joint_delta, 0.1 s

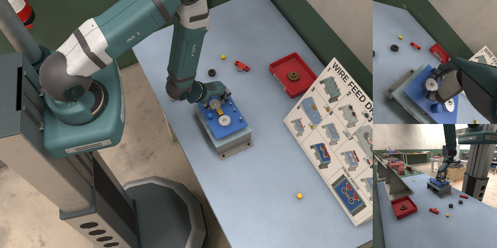R joints -19 67 131 -55 0, 409 134 965, 2 0 -100, 95 32 2, 33, tips 15 22 124, 24 70 125, 6 70 125. Torso joints 937. Base. Camera 315 -617 2138, -1 51 -86, 98 -18 -12

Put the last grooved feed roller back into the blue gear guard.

R499501500499500485t500506500i500496500m500497500 B500500500
